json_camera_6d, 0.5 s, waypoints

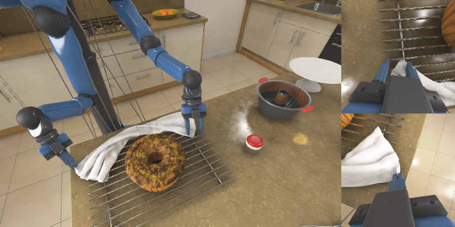R -375 198 657, 45 83 33, -62 56 -55, 3. L 104 76 747, 9 92 37, -99 13 -8, 46. Camera 614, -4 -72 -69
{"right": {"position": [-0.375, 0.198, 0.657], "rotation": [0.638, -0.039, -0.769, -0.624, 0.559, -0.546], "gripper": 0.003}, "left": {"position": [0.104, 0.076, 0.747], "rotation": [0.118, 0.363, -0.924, -0.989, 0.129, -0.076], "gripper": 0.046}}

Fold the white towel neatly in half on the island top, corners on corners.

{"right": {"position": [-0.375, 0.198, 0.657], "rotation": [0.639, -0.039, -0.768, -0.624, 0.559, -0.547], "gripper": 0.000}, "left": {"position": [0.104, 0.076, 0.747], "rotation": [0.119, 0.363, -0.924, -0.989, 0.130, -0.076], "gripper": 0.001}}
